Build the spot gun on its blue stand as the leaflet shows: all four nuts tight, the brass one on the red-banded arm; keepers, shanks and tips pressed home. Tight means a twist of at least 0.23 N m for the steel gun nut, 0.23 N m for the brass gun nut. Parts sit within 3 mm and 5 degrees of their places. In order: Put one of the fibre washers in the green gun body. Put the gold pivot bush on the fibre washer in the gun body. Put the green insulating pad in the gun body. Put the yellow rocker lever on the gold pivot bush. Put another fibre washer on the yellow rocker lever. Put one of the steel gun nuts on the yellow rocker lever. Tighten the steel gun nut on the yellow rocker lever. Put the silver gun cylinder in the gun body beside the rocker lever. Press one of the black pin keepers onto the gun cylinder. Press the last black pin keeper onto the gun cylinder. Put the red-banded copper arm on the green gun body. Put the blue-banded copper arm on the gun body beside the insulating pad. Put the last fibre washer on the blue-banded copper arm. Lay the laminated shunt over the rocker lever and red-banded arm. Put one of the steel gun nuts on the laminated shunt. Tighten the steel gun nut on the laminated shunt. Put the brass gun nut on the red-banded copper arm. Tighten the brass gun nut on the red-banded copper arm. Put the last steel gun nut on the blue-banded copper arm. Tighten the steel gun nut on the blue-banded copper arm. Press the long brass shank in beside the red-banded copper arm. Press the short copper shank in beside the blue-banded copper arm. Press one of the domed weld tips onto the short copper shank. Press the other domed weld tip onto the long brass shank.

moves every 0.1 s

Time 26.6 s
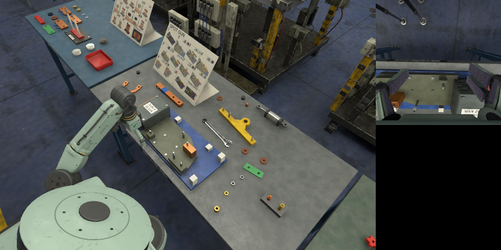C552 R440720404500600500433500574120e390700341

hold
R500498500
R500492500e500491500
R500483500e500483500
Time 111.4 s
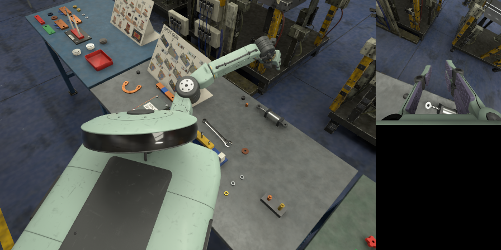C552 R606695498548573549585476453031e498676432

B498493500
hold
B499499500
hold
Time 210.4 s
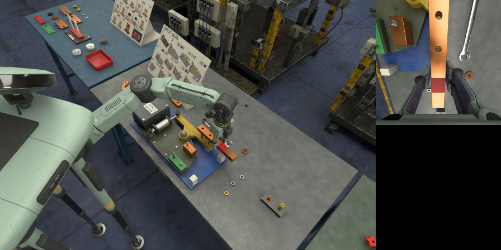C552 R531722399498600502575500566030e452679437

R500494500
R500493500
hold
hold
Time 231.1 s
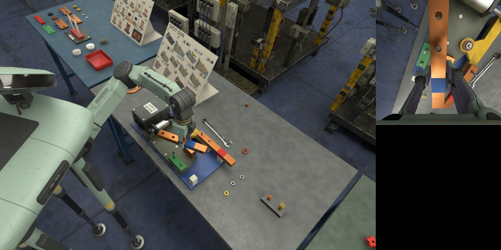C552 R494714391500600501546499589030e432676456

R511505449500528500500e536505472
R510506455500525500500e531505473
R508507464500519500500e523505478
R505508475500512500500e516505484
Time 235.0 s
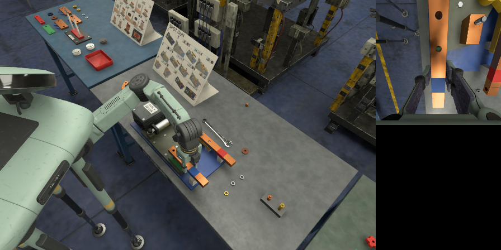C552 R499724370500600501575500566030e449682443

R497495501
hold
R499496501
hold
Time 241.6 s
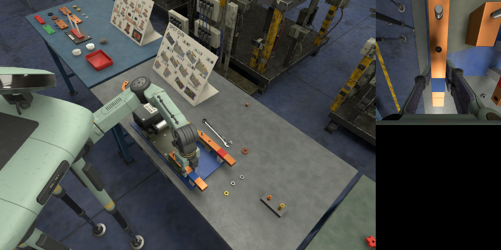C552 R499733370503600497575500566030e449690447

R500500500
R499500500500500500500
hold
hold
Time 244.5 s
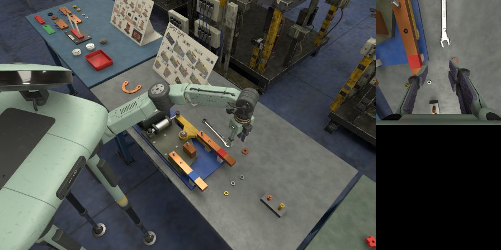C552 R553720402500600500583500555048e472685432

B522467500
B518473500
B513482500
B506491500
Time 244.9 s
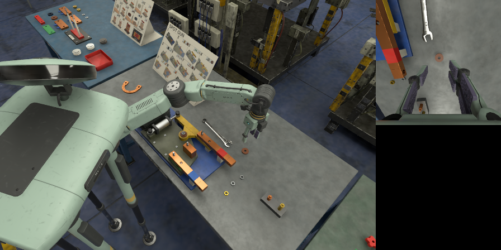C552 R567720407499600500583501555048e486685437

hold
hold
hold
hold
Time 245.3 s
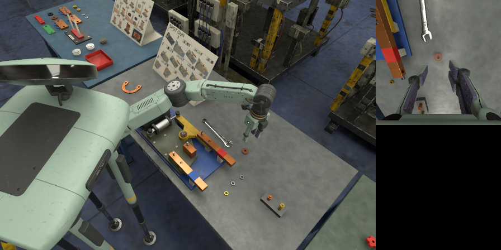C552 R567720407499600500583500555048e487685437

hold
hold
R500511500
R500524500
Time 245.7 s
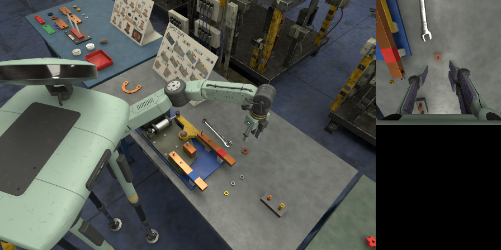C552 R567721407500600500583500555048e487686438

R500534500
R500536499
R500533499e499515508
R500529499e498513507
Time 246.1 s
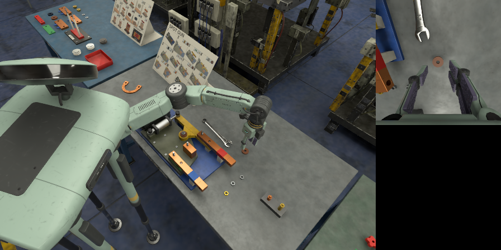C552 R568736406499600500583500555048e487693441

R500526499e498512506
R500522500
R500516500
R500513500
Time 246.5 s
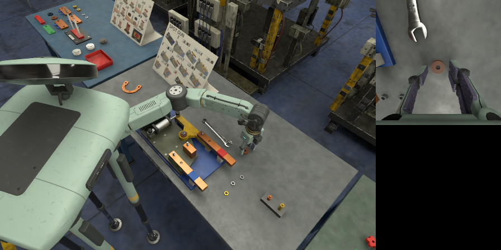C552 R568746406499600500583500555048e487698443

R500507500500499499500
hold
hold
hold
R500500500500501500474
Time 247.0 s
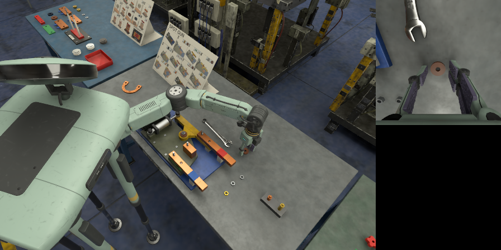C552 R568748406500600500583500556048e486699444

hold
hold
hold
hold
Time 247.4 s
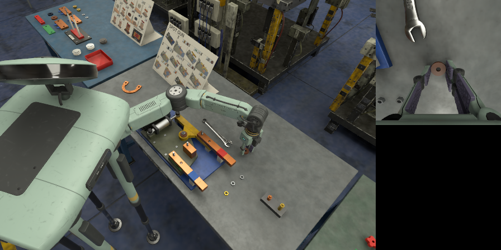C552 R568748406500600500583500555033e486699444

hold
hold
hold
R499498500
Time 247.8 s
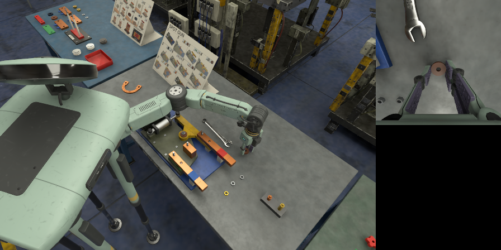C552 R568748406500600500583500555032e486699444

R494489501
R487479503
R475471506e486485518
R464468507e479483525
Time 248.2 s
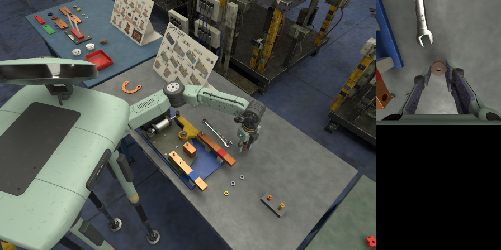C552 R562740407501600501583499555032e483696449

R456466508e472478529
R454466508e468471527
R451467508e466472525
R451470506499500502500e468481522
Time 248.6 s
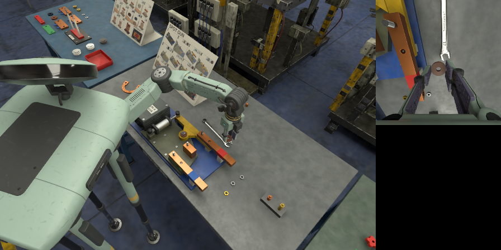C552 R542725411502600501583498555032e469685461

R450473502e470486520
R447474497e471488518
R446479490e473488514
R447484485e477489510
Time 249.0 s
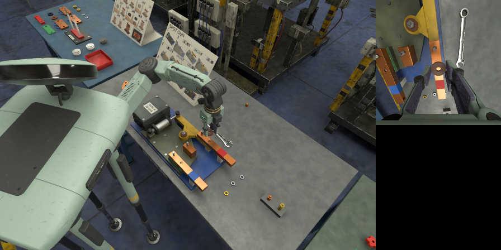C552 R519715409501600500583499555032e456679469

R448490478e482490507
R448494473e486491504
R451499471e491492501
R454504470e494493500
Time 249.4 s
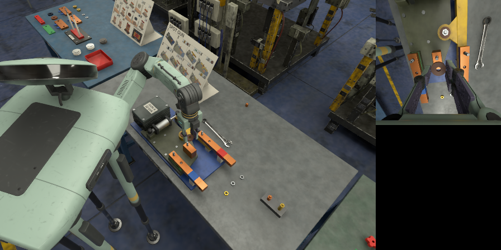C552 R498712399501600501583499555032e449675471

R460509473e501499499
R467513478e506506500
R480517486
R491518493
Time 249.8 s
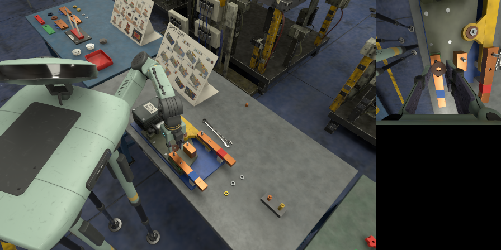C552 R484717389501600501583499555032e450675471

R497512497
R499504499
hold
R500500500
hold
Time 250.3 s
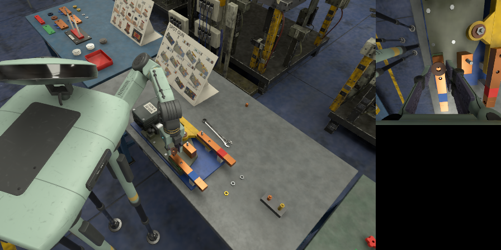C552 R483720389500600500583500555032e450677471

R500503500
R500505500
R499506500501500499500
R499505500
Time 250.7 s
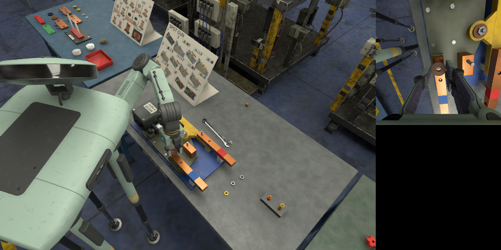C552 R483722389501600501583499555032e450677471

R500505500500500500500
R501506500
R500506500
R500506500
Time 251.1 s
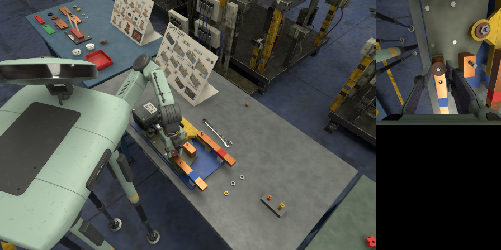C552 R483725389500600500583499555032e451678472

R500506500
R500506500
R500505500
R500505500
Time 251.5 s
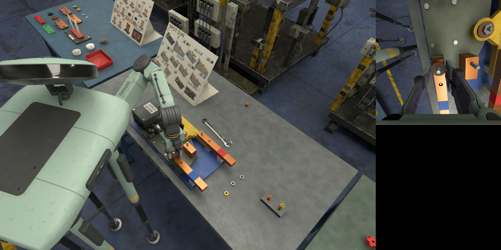C552 R483727389500600500583499555032e451679472

R500505500
hold
R500501500
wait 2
R500501500500500500540
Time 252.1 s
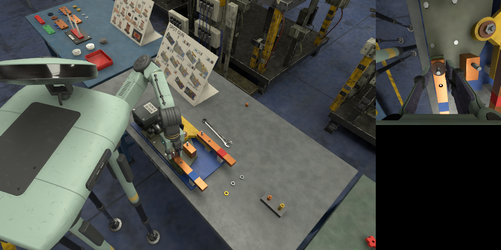C552 R483728389500600500583499555032e451680472

R500501500500500500540
R500501500500500500540
R500500500500500500540
R500500500500500500540
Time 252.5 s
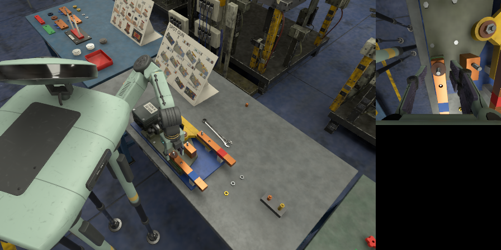C552 R483729389500600501583499555057e451680472

R500500500500500500540
R500500500500500500540
R500500500500500500534
hold
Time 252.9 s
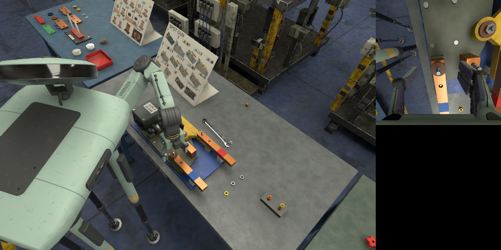C552 R483729389500600501583499555088e451680472

hold
hold
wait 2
R500499500
hold
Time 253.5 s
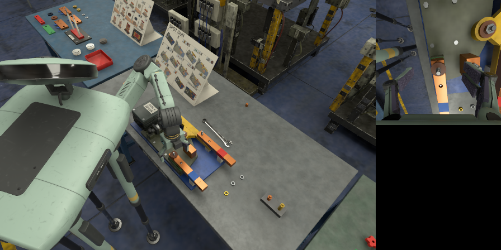C552 R483729389500600501583499555104e451680472

hold
R499493502500501500500
R498482505500502500500
R493477517500504500500
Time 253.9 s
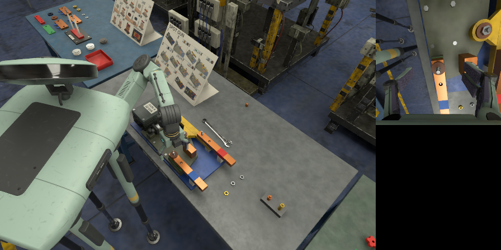C552 R482725390501600500584499554104e450679472

R487479533500507500500e467507518
R481486546500510500500e446505523
R479492551500511501500e430499522
R477496555501511501500e421497516
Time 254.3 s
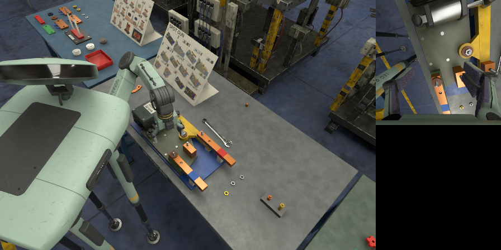C552 R475718407501600500590499543104e428681481

R477499555501511501500e420498508
R477501555501511500500e421499500
R478501554501511500500e426499493
R478501554501511501500e432498487
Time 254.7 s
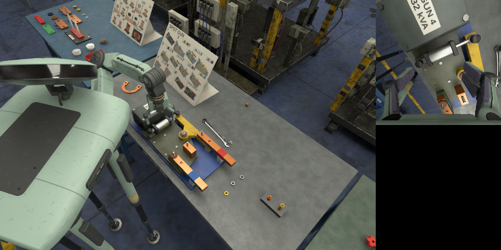C552 R465718431501600500596499527104e394681482

R477502555501511501500e437498482
R477502554501511500500e445497479
R478501554501510500500e453496478
R478501554501510500500e463499480
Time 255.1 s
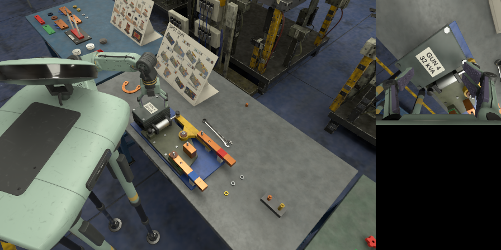C552 R455718454501600499599499511104e370681473

R478501556501511501500e469497481
R478502556501511501500e477501486
R477502556501511500500e480497485
R478502554501511500500e486500490
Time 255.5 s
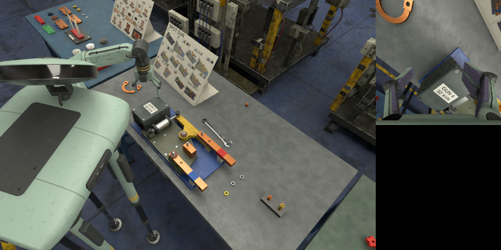C552 R445719478501600499600499494104e359681466

R478502555502511500500e491499493
R478505555501511500500e495498495
R478508556501511500500e498502499
R480516551501511500500e500513505
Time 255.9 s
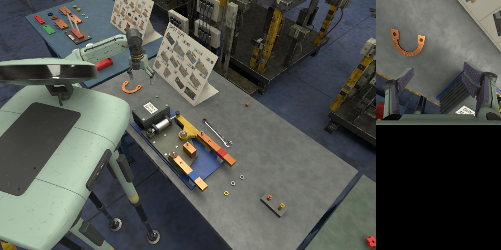C552 R435721502501600499597499478104e356682464

R482526546502511501500e501520508
R487534535502509501500e499523507
R494537519501507500500e498521505
R499528506501504500500
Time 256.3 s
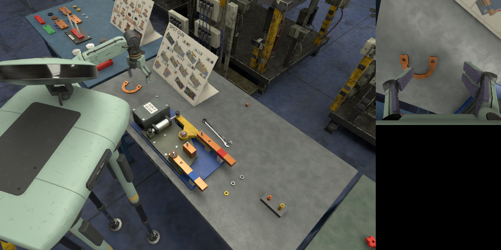C552 R429734516500600499593499464104e355691467

R500513501
R500503500
hold
hold
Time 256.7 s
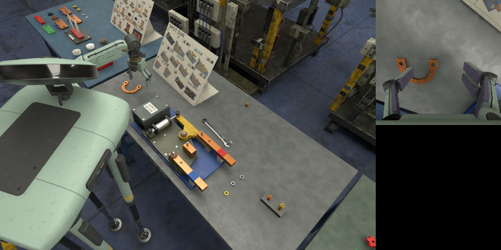C552 R429737516500600500593500463104e355693467

R501500500 B499503500
B498510500
B497520500
B496528500
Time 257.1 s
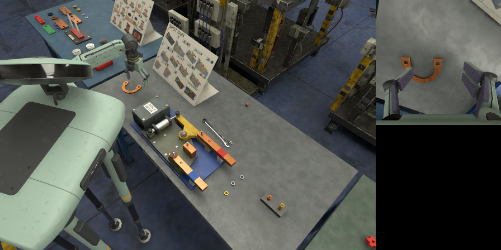C552 R425737517500600500593500463104e351693468

B495531500
B495529500
B496522500
B498512500
